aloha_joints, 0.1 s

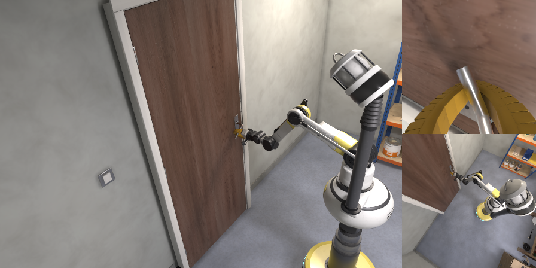R joints 8 76 145 -4 16 -118, 928 -136 957, 95 -16 -28, 32 48 81, 0. Torso joints 227. Camera -260 1314 2232, 61 -57 -56, -73 -67 -13
[0.145, 1.328, 2.538, -0.063, 0.288, -2.062, 0.00, 0.227]

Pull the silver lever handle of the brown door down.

[0.148, 1.375, 2.543, -0.222, 0.267, -2.028, 0.00, 0.227]
